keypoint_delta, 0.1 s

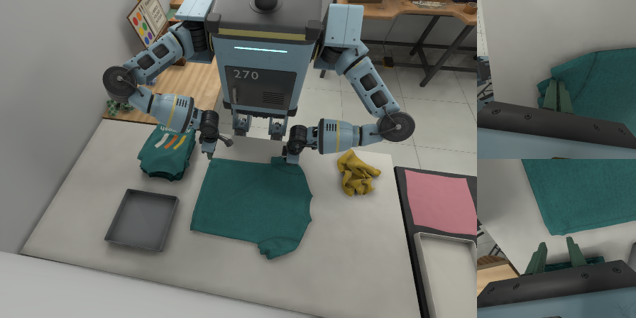R -150 863 556, -10 100 1, -20 -1 -98, 38. L 202 925 536, -1 100 4, -18 4 -98, 3. Base. Camera 1741, -3 86 52, 100 3 0

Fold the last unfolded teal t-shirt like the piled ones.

R500500500 L501504505497499476503501506 B500500500
